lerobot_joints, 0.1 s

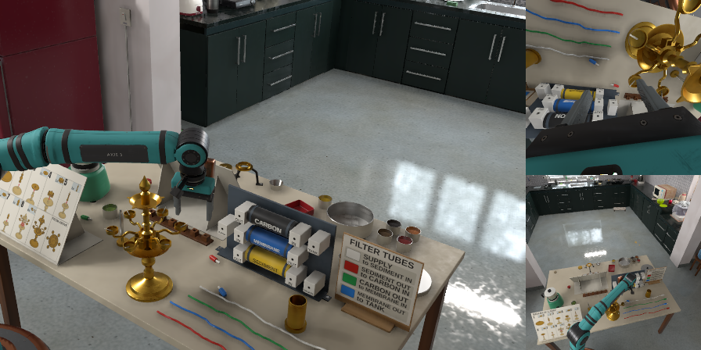R joints 36 10 78 10 92 -78, 648 -377 301, 9 14 -99, -68 73 4, 80. Base. Camera -71 -1615 1173, 54 70 -46, 81 -59 5
{"j1.pos": 35.8, "j2.pos": 10.0, "j3.pos": 77.6, "j4.pos": 9.6, "j5.pos": 92.5, "j6.pos": -77.9, "grip.pos": 72, "forward.pos": 0.0, "left.pos": 0.0, "turn_left.pos": 0.0}

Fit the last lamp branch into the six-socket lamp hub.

{"j1.pos": 42.8, "j2.pos": 9.8, "j3.pos": 76.9, "j4.pos": 21.4, "j5.pos": 93.5, "j6.pos": -85.8, "grip.pos": 72, "forward.pos": 0.0, "left.pos": 0.1, "turn_left.pos": 0.0}
